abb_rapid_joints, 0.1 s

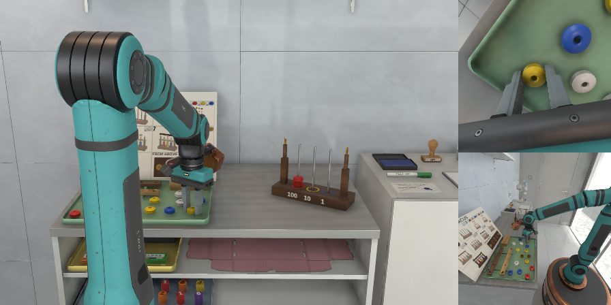R joints -5 -6 126 0 60 22, 540 43 19, 0 0 -100, 30 95 0, 28. Camera -659 -412 599, 91 27 -31, 28 -96 0
MoveAbsJ [-5.1,-6.2,125.8,0.1,60.5,22.4], vmax, fine, tool0;
g_MoveTo 28.4;

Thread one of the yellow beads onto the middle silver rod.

MoveAbsJ [-5.0,-6.7,125.1,0.1,61.6,22.3], vmax, fine, tool0;
g_MoveTo 0.0;
